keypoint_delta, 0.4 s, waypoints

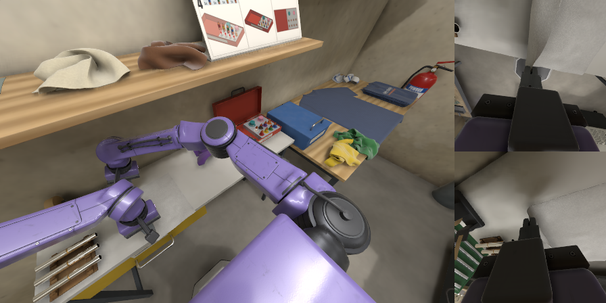R -395 545 301, -23 97 -8, 85 24 46, 2. L -255 545 144, -4 100 -4, 77 6 63, 2. Base. Head -38 48. Camera 616, 0 74 67, 100 0 0

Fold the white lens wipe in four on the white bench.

R535497534510503496498500498 L542498535483499486491497492 B500500500
